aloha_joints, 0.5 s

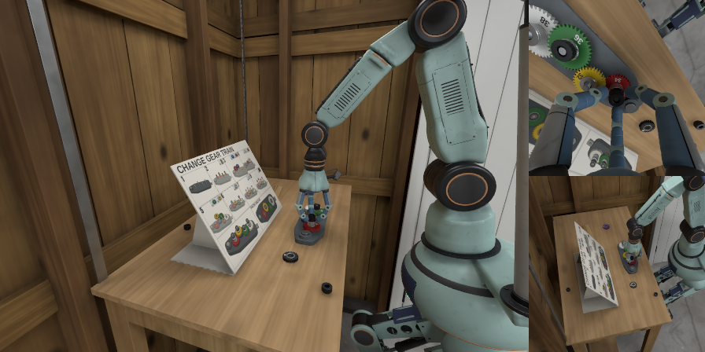R joints -2 0 130 -1 39 -103, 316 14 64, 0 0 -100, -27 96 0, 29, tips 0 -22 146, 19 11 147, -19 12 147. Torso joints 155. Base. Camera 215 718 404, 33 -90 -29, -94 -34 -2
[-0.043, -0.007, 2.277, -0.014, 0.673, -1.795, 0.20, 0.000, -0.022, 0.146, 0.019, 0.011, 0.147, -0.019, 0.012, 0.147, 0.155, 0.000, 0.000, 0.000]

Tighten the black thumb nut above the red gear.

[-0.043, -0.006, 2.276, -0.015, 0.674, -2.864, 0.20, 0.000, -0.022, 0.146, 0.019, 0.011, 0.147, -0.019, 0.011, 0.147, 0.155, 0.000, 0.000, 0.000]
